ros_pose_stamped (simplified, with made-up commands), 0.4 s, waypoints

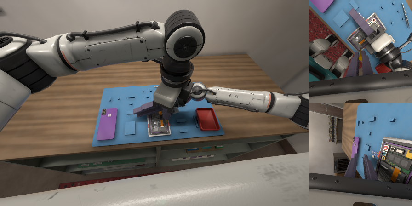R 414 27 54, 4 90 -43, -2 -43 -90, 20. L 340 -83 143, 1 0 -100, 82 -58 0, 10. Base. Head -8 54. Camera 142 -10 497, 58 -8 -81, -13 -99 0
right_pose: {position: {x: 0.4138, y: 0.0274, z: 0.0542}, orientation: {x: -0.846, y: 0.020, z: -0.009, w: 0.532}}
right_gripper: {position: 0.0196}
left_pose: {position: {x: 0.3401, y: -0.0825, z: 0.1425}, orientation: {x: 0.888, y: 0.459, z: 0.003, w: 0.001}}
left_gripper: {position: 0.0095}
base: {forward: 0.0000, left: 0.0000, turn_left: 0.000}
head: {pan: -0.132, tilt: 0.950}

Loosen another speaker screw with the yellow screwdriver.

right_pose: {position: {x: 0.4146, y: 0.0273, z: 0.0555}, orientation: {x: -0.847, y: 0.020, z: -0.010, w: 0.532}}
left_pose: {position: {x: 0.3392, y: -0.0814, z: 0.1445}, orientation: {x: 0.888, y: 0.459, z: 0.002, w: 0.001}}
left_gripper: {position: 0.0000}
head: {pan: -0.134, tilt: 0.949}
